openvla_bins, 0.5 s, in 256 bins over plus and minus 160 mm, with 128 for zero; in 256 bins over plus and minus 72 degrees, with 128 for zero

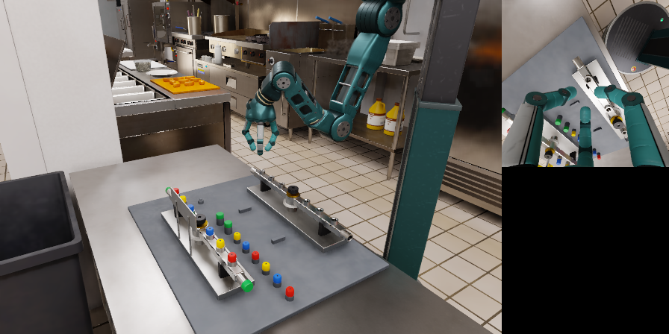R 30 -61 1114, -1 91 41, 84 22 -49, 33, tips 0 -25 152, 22 13 153, -21 12 152. Base. Camera 571, 0 -91 -41

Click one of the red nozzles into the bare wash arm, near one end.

128 128 128 128 128 128 58 128 128 128 128 128 128 128 128 128 128 128 160
